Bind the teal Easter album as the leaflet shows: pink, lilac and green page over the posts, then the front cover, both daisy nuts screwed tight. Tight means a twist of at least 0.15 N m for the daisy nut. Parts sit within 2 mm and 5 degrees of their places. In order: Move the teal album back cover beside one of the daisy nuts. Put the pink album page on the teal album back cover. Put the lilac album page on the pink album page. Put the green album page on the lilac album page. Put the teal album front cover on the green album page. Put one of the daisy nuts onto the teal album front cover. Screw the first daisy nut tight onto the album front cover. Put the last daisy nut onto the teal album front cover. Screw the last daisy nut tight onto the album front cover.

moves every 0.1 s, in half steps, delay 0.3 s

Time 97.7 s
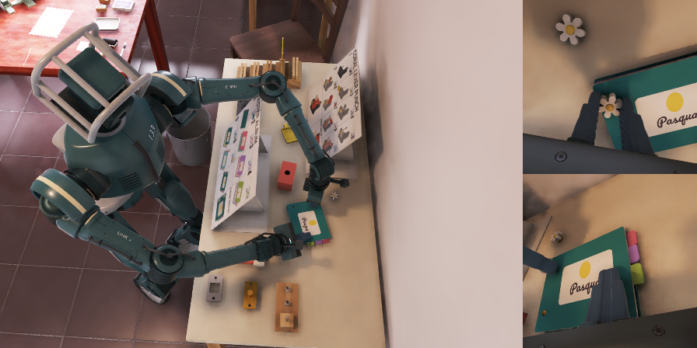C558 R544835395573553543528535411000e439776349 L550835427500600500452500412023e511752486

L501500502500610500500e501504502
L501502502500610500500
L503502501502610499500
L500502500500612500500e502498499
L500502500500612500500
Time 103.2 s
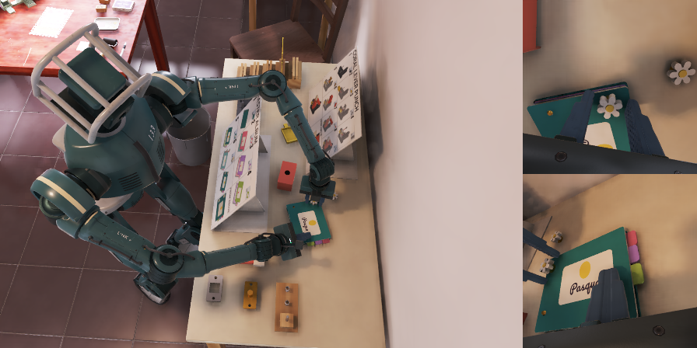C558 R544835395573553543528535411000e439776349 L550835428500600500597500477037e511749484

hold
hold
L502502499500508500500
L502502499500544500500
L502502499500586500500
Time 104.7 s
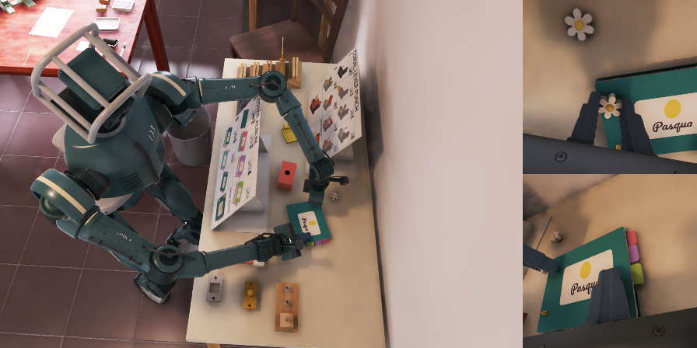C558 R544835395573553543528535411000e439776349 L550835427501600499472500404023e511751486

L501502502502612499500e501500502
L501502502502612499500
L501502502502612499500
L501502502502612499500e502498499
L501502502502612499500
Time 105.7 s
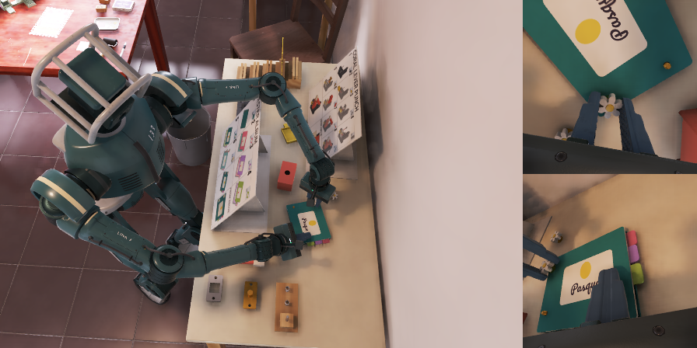C558 R544835395573553543528535411000e439776349 L550835427500600500425500566023e511754487

L501502502500612500500e499500503
L503502501500612500500
L503502501500610500500
L503502501500602500500e498500504
L501502502500566500500
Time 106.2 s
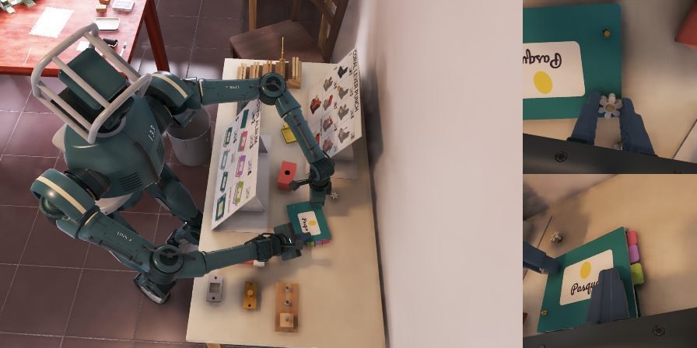C558 R544835395573553543528535411000e439776349 L550836427500600500516500599023e511755487

L500502500500528500500
hold
hold
L500502500500498500510
L500502500500498500509
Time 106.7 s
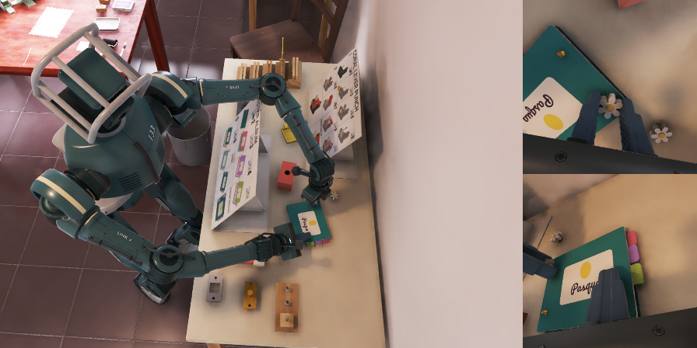C558 R544835395573553543528535411000e439776349 L550836427500600500569500572023e511755487

L502500499
hold
L502500499500492500504
L502500499500454500500
L500500500500412500500
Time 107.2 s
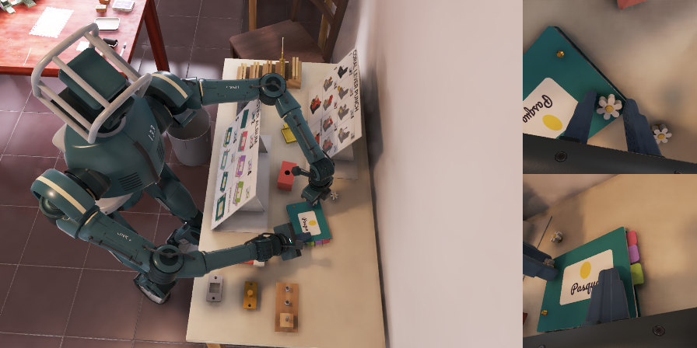C558 R544835395573553543528535411000e439776349 L550836428500600500569500573032e511755487

L500500500500390500500e500494500
L500500500500386500500
L501500497500386500500
L500500500500384500500e500494500
L500500500500384500500
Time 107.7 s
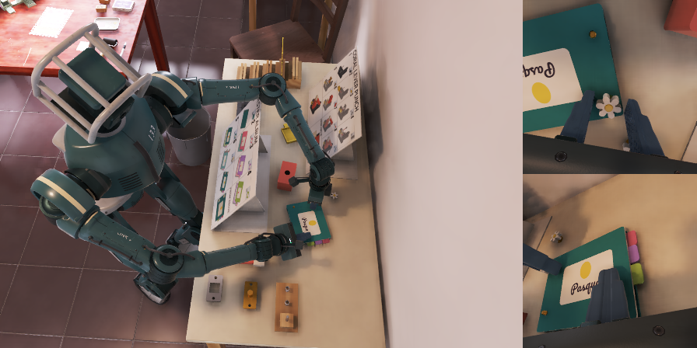C558 R544835395573553543528535411000e439776349 L550836428500600500513500599036e511755487

L500500500500384500500
L500502500500384500500e500494500
L501502502500384500500
L502500499500386500500
L500502500500386500500e502494496
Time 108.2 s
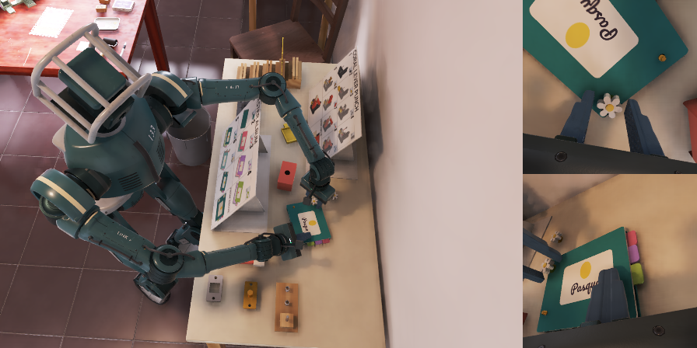C558 R544835395573553543528535411000e439776349 L550836428500600500421500561036e511754487

L500500500500384500500
L501500497500384500500
L500500500500384500500e502496496
L500502500500386500500
L500500500500386500500e502494499
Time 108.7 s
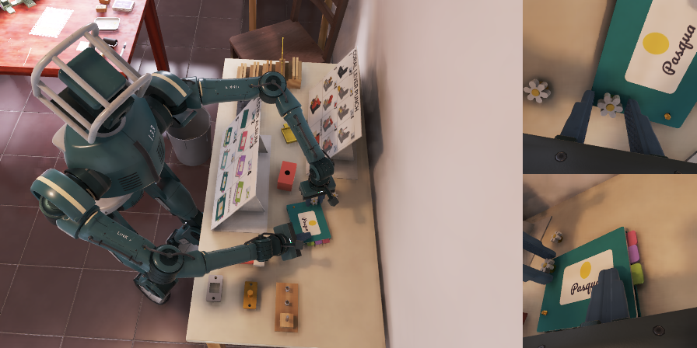C558 R544835395573553543528535411000e439776349 L550835428500600500407500462036e511753486

L500502500498384501500
Re502500499 L502500499500384500500e500490496
L500500500500384500500
L501500497500386500500
L500500500500384500500e500490496
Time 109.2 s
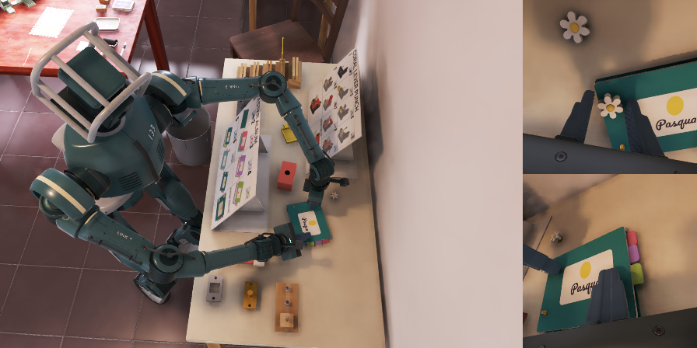C558 R544835395573553543528535411000e439776349 L550836428500600500486500401036e511752486

L500502500500384500500
L500500500499388498500
L500500500500406500500
L503500501500428500500e499494498
L502500499500460500500
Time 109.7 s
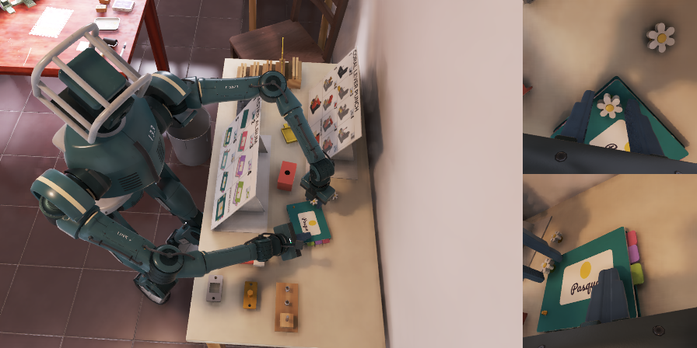C558 R544835395573553543528535411000e439776349 L550836427500600500578500438036e511750484

hold
hold
L500502500500500500478
hold
hold
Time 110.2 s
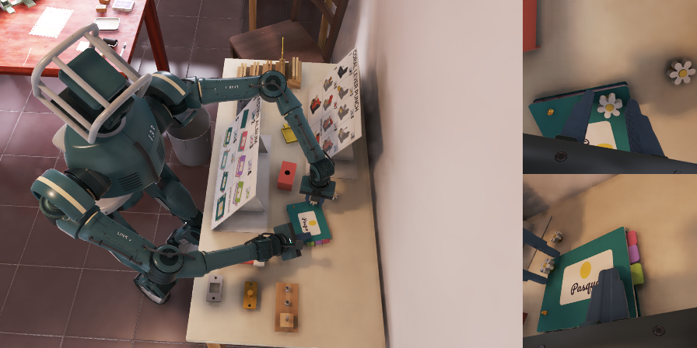C558 R544835395573553543528535411000e439776349 L550835427500600500597500477036e511749484

hold
hold
hold
L500500500500508500500
L500500500500546500500
L500500500500586500500
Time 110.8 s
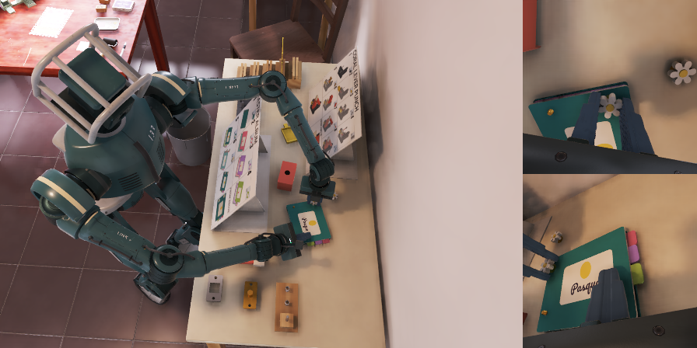C558 R544835395573553543528535411000e439776349 L550836427500600500597500477023e511749484

L500500500500606500500e501506502
L500500500500610500500
L500500500500612500500e502504499
L501500502500612500500
L500500500500610500500
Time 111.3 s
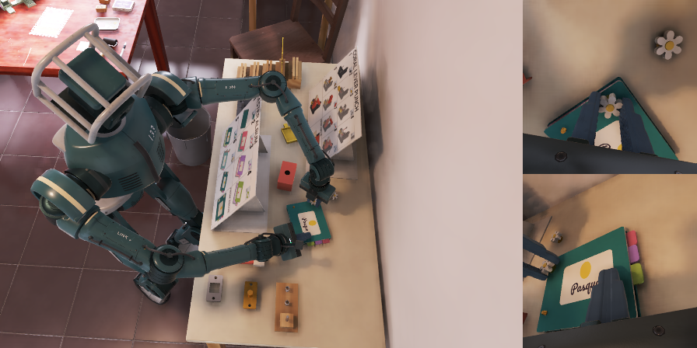C558 R544835395573553543528535411000e439776349 L550836427500600500574500432023e511750485

L500500500500612500500e499504503
L500500500500612500500
L502500499500612500500
L502500499500612500500e501504502
L500500500502612499500
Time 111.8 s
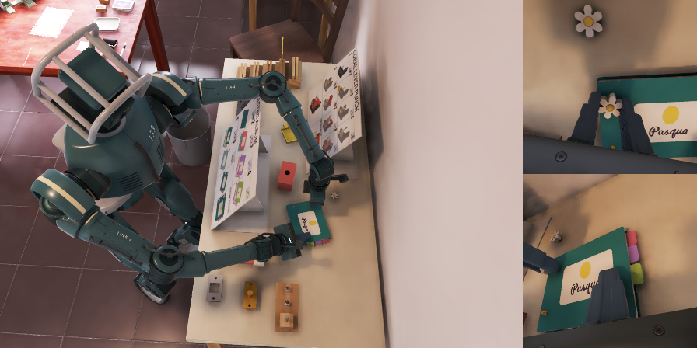C558 R544835395573553543528535411000e439776349 L550836427500600500472500404023e511752486

L500500500502612499500e502500499
L500502500500610500500
L501500502500612500500
L501500502502612499500e502502499
L501500502502610499500
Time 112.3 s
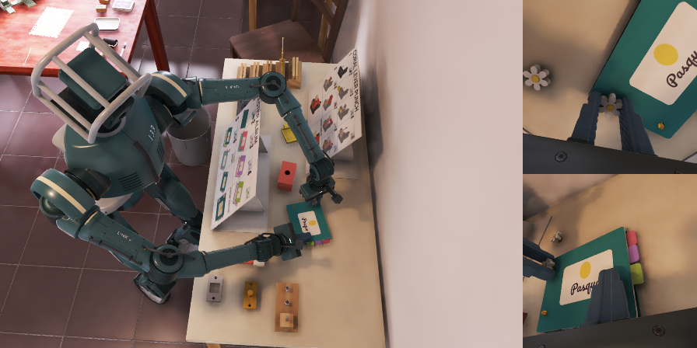C558 R544835395573553543528535411000e439776349 L550836427500600500407500462023e511753486

L500500500502610499500
L503502501500612500500e500502500
L503500501500612500500
L503500501500612500500
L500500500500612500500e499504503
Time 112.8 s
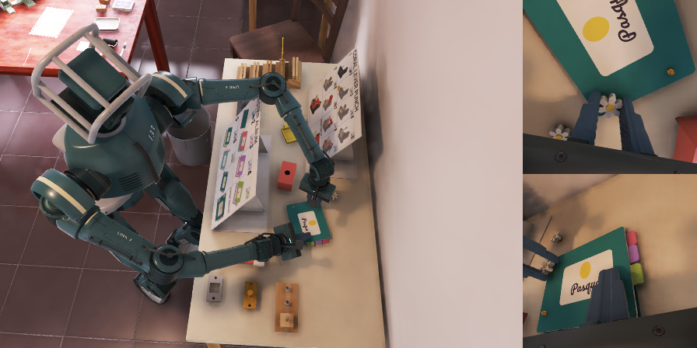C558 R544835395573553543528535411000e439776349 L550836427500600500418500558023e511754487

L500500500500612500500
L500500500500610500500e500498500
L500500500500612500500
L500500500500604500500
L500500500500566500500
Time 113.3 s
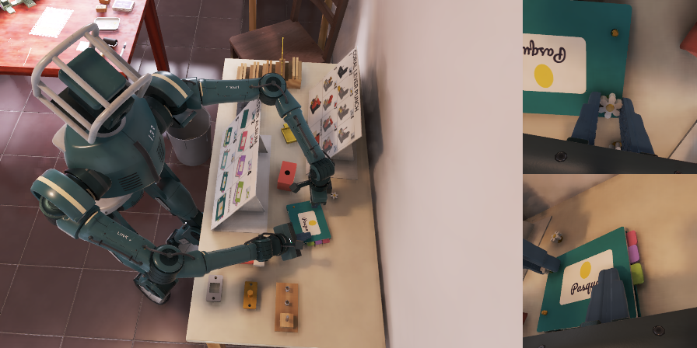C558 R544835395573553543528535411000e439776349 L550836427500600500506500600023e511755487

hold
L500500500500504500500
hold
hold
L501500502500500500510
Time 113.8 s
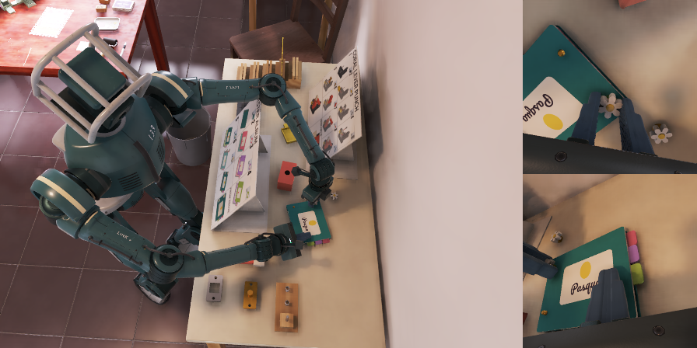C558 R544835395573553543528535411000e439776349 L550836427500600500568500573023e511756487

L501500502500500500509
hold
hold
L501502497500492500505
L501502497500454500500e501496497
L500500500500412500500
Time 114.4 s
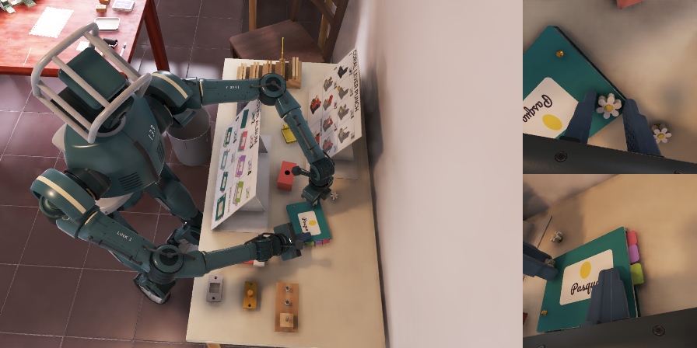C558 R544835395573553543528535411000e439776349 L550836428500600500569500573032e511756487

L500500500500390500500e500494500
L500500500500384500500
L500500500500384500500
L500500500500386500500e500494500
L500502500500384500500
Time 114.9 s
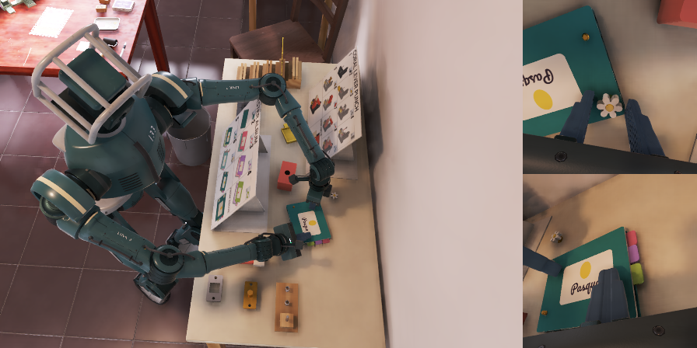C558 R544835395573553543528535411000e439776349 L550836428500600500513500599037e511755487

L502500499500384500500
L501502502500384500500e500494500
L501500502500386500500
L499500498500384500500
L499502498500384500500e503494493
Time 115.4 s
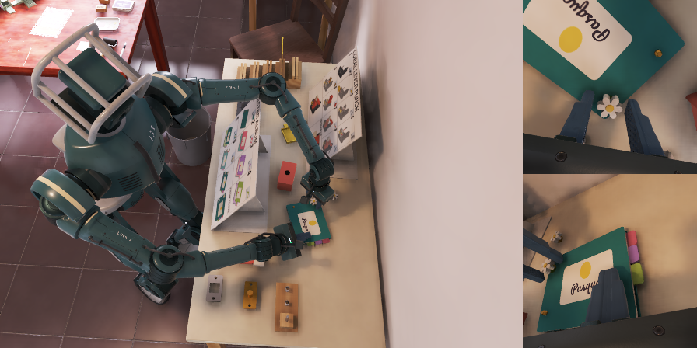C558 R544835395573553543528535411000e439776349 L550836427500600500421501561037e511754487

L502502499500386500500
L502500499500386500500
L500500500498384501500e502496499
L500500500498384501500
L500500500500384500500
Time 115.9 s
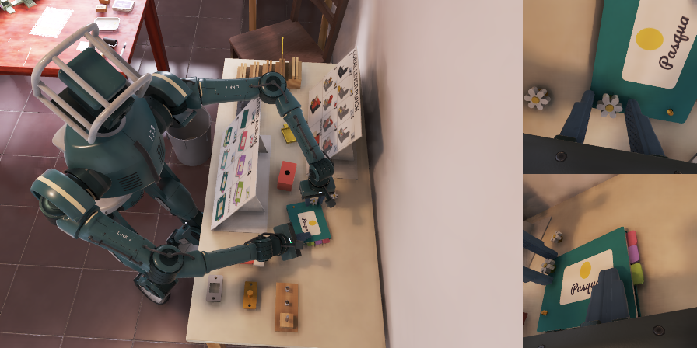C558 R544835395573553543528535411000e439776349 L550836427501600500407501462037e511753486

L500502500500386500500e499492494
L500500500500386500500
L502500499500384500500
L500502500500384500500e500496496
L500500500500384500500
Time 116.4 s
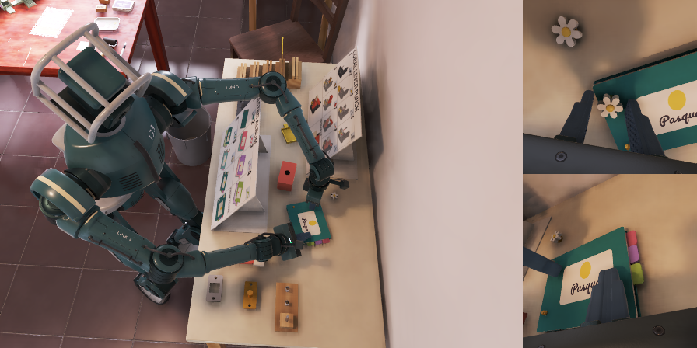C558 R544835395573553543528535411000e439776349 L550836428500600500475500403037e511752486

L500498500500386500500
L500500500500388500500e500490496
L500502500500406500500
L502500499499428498500
L502500499499460498500
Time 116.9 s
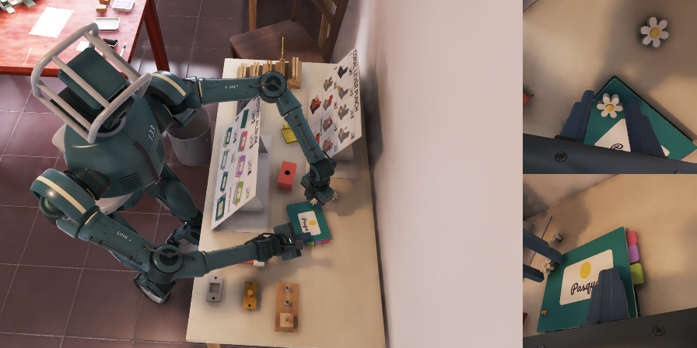C558 R544835395573553543528535411000e439776349 L550836427500600500571500430037e511751485

L500500500500486500500
hold
L500502500500500500478
hold
hold
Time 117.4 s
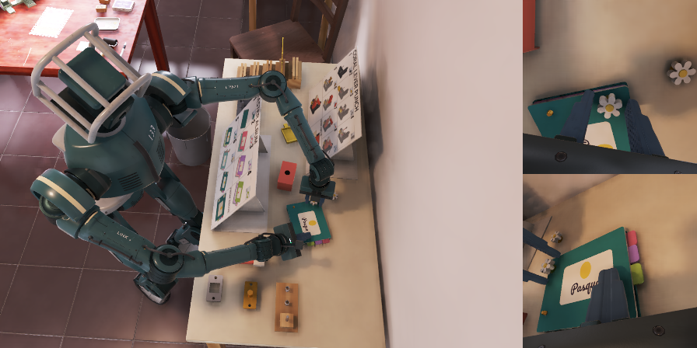C558 R544835395573553543528535411000e439776349 L550836428500600500597500477037e511749484

hold
L500500500500508500500
L500500500500544500500
L500500500500584500500e502504499
L500500500501606502500
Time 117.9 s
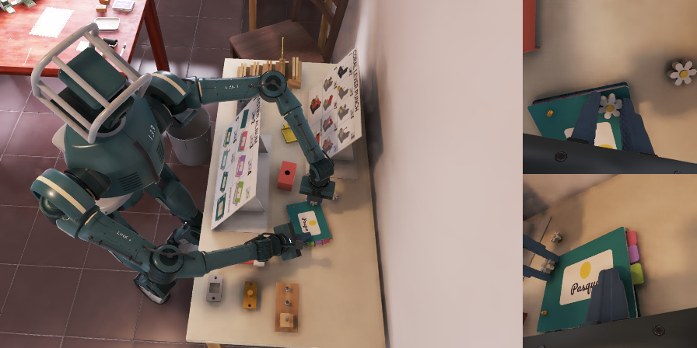C558 R544835395573553543528535411000e439776349 L550836428501600500597499477023e511749484

L500500500501612502500
L500500500500612500500e501506502
L500500500500612500500
L500500500501612502500
L503500501501612502500e498504501
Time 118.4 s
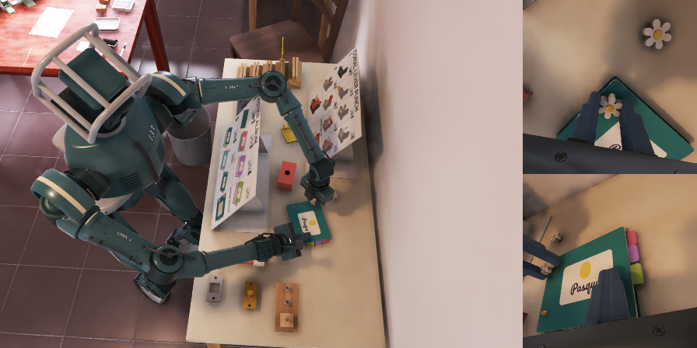C558 R544835395573553543528535411000e439776349 L550836427501600500559500419023e511751485

L503500501500612500500
L500500500502612499500
L500500500502610499500e501502502
L500500500500612500500
L502500499502612499500
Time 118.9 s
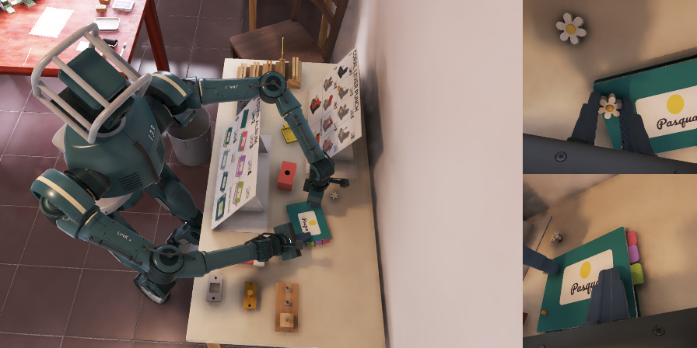C558 R544835395573553543528535411000e439776349 L550836427500600500463500407023e511752486

L500500500502612499500e502498499
L500500500500612500500
L500500500500612500500
L503500501500612500500
L503500501500610500500e500500500
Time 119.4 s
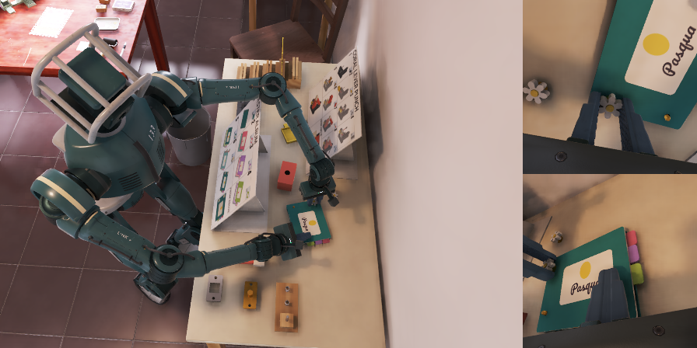C558 R544835395573553543528535411000e439776349 L550836427500600500400500492023e511753486

L500500500500610500500
L500500500500612500500
L500500500500612500500e499502503
L500500500500612500500
L500500500500612500500
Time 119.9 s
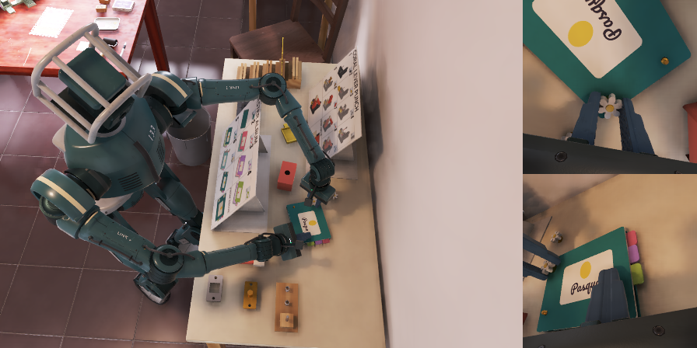C558 R544835395573553543528535411000e439776349 L550836427500600500439500580023e511755487

L500500500500612500500e499502503
L500500500500612500500
L500500500500604500500e500496500
L500500500500566500500
L500500500500526500500
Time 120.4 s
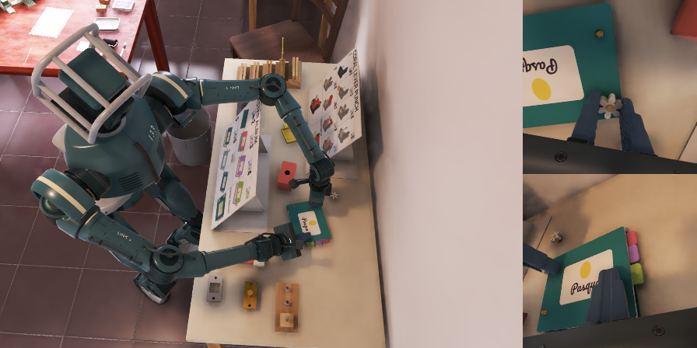C558 R544835395573553543528535411000e439776349 L550836427500600500526500597023e511756487

hold
hold
L500500500500500500510
L500500500500500500509
hold
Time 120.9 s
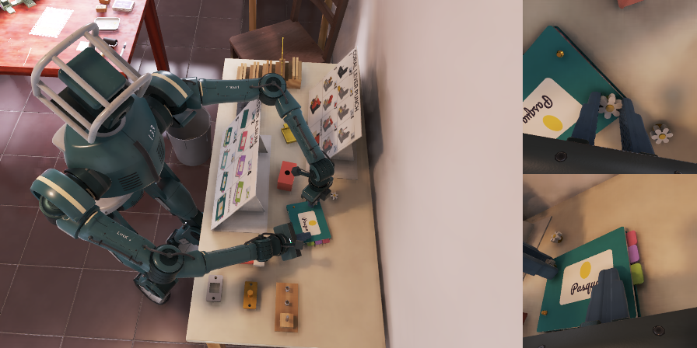C558 R544835395573553543528535411000e439776349 L550836427500600500569500572023e511755487

hold
L502500499500492500504
L502500499500452500500
L500502500500410500500
L501502502500390500500e500496500
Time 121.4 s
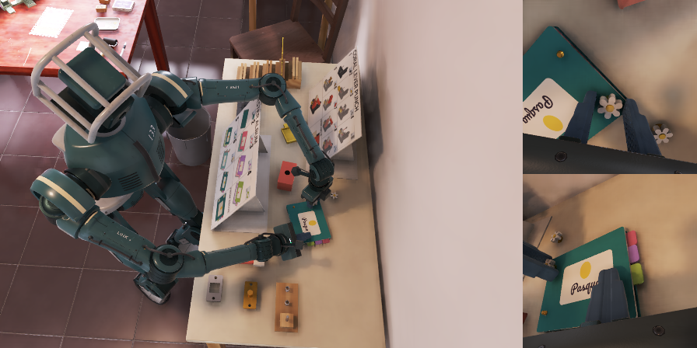C558 R544835395573553543528535411000e439776349 L550836427500600500569500573032e511755487

L501502502500386500500
L500500500500386500500
L500500500500384500500e500494500
L500500500500384500500
L501500497500384500500
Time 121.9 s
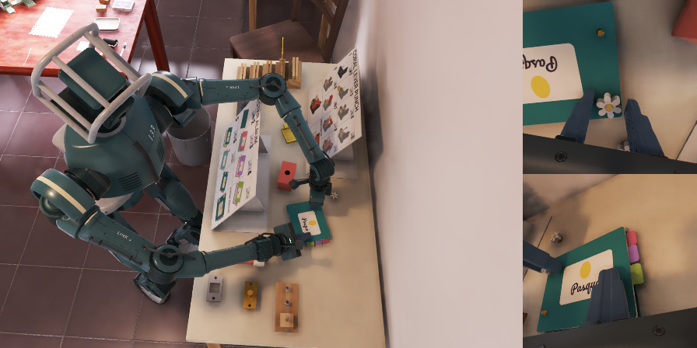C558 R544835395573553543528535411000e439776349 L550836428500600500502500600036e511755487

L499500498500384500500e501494497
L500500500500386500500
L502500499500386500500
L500502500500384500500e502496496
L500502500500384500500
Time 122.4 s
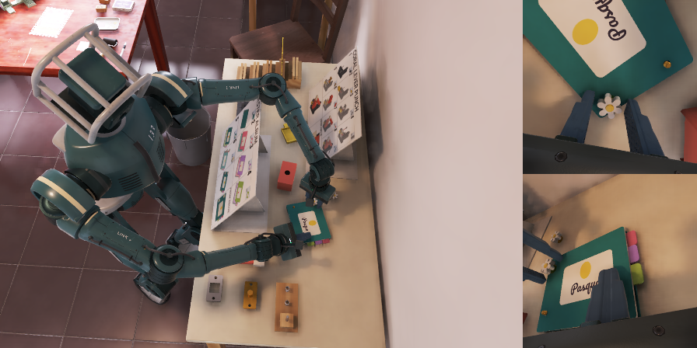C558 R544835395573553543528535411000e439776349 L550836428500600500410500543036e511754486

L500500500500384500500
L502500499500386500500e502494499
L502500499500386500500
L500500500500384500500
L500502500500384500500e496492498
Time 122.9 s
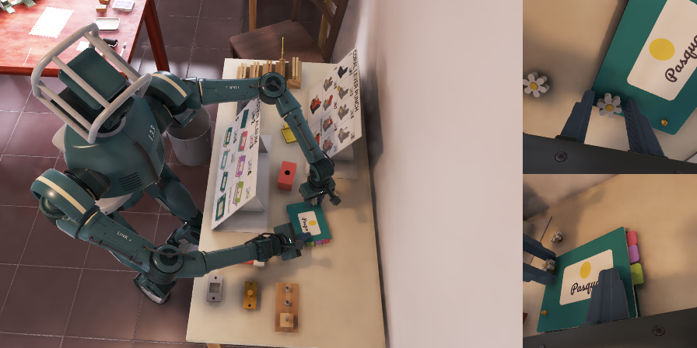C558 R544835395573553543528535411000e439776349 L550836428500600500412500453036e511753486

L500502500500386500500
L502500499500386500500
L501500502500384500500e498496501
L500500500499384498500
L499500498499384498500e499488498
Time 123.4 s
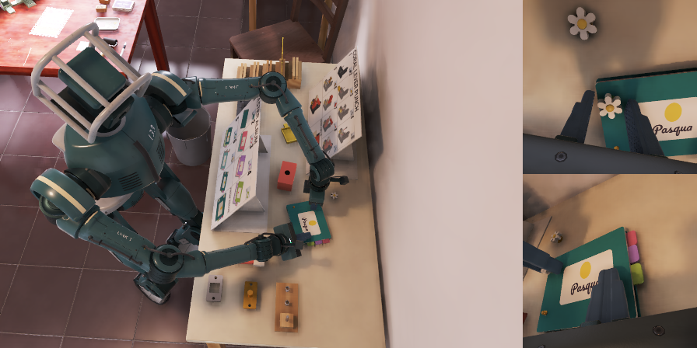C558 R544835395573553543528535411000e439776349 L550836427500600500506500400036e511752485

L500500500500388500500
L502500499500406500500
L502500499500428500500
L500502500498460501500
hold
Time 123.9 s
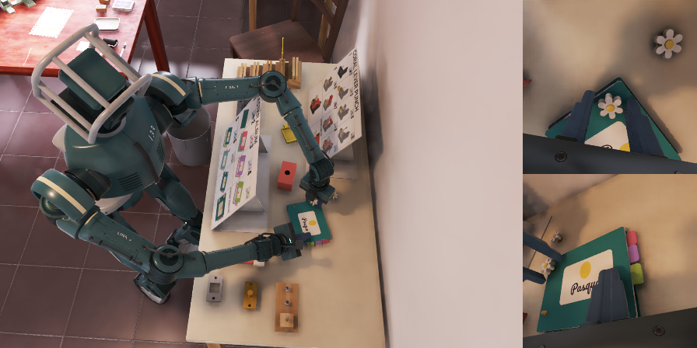C558 R544835395573553543528535411000e439776349 L550836428500600500584500446036e511750485

L500500500500498500500
L500500500500500500478
hold
hold
hold
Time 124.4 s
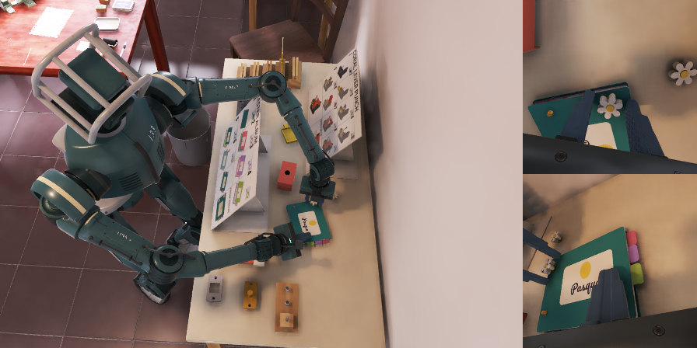C558 R544835395573553543528535411000e439776349 L550836427500600500597500477036e511750485

L500500500500508500500e501492494
L500500500500544500500
L500502500500582500500
L500502500500602500500
L500500500502608499500e500502500
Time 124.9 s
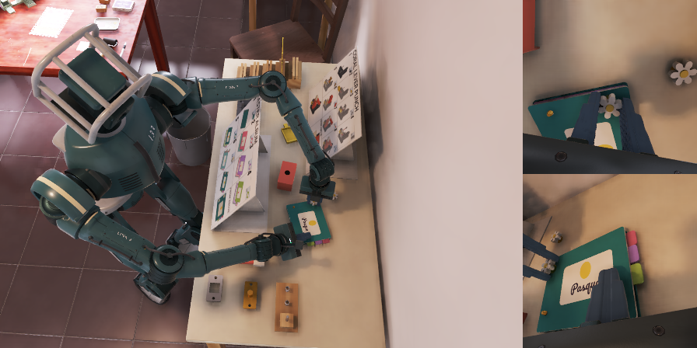C558 R544835395573553543528535411000e439776349 L550836428500600500596500472023e511749484

L500500500502608499500
L500502500500608500500
L500502500500608500500
L500500500500608500500e500502500
L500500500500608500500
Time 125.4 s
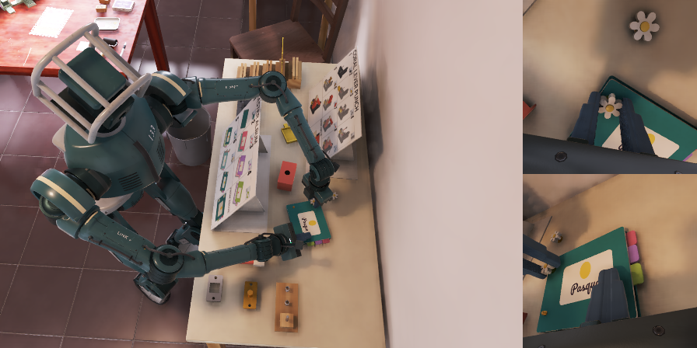C558 R544835395573553543528535411000e439776349 L550836427500600500544500410023e511751485

L500500500500608500500
L501502502500608500500e501506502
L503502501500608500500
L503500501500608500500
L501500502500610500500e501500502
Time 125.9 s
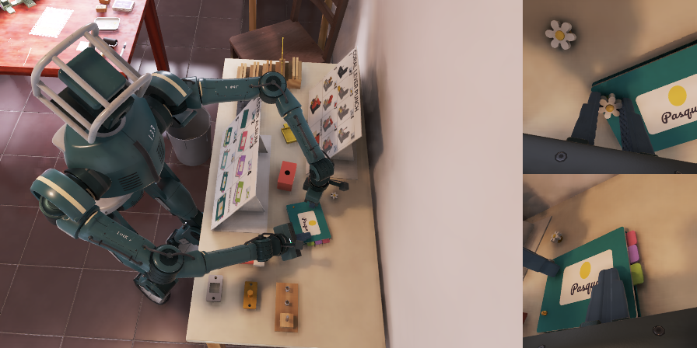C558 R544835395573553543528535411000e439776349 L550836427500600500450500413023e511753486

L501502502502608499500
L500500500502608499500
L501502502500608500500
L501502502500608500500e499500503
L501500502502608499500
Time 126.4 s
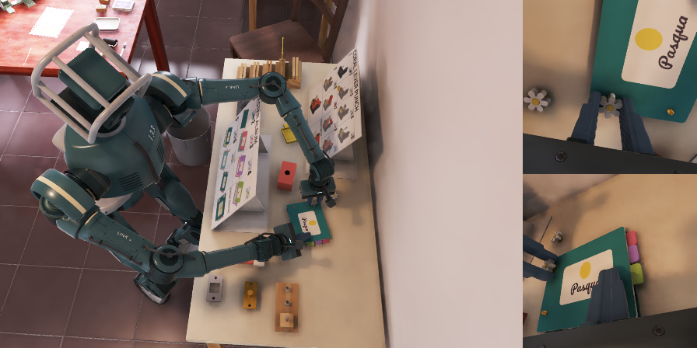C558 R544835395573553543528535411000e439776349 L550836427500600500400500493023e511753486

L501502502502608499500
L500502500500608500500e500502500
L500502500500610500500
L500502500500610500500
L500502500500604500500
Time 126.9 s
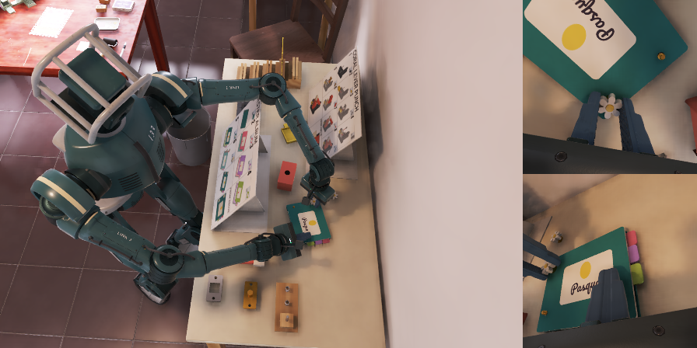C558 R544835395573553543528535411000e439776349 L550836427500600500446500584023e511755487

L500500500500568500500
Le500494500
hold
hold
L500500500500502500510
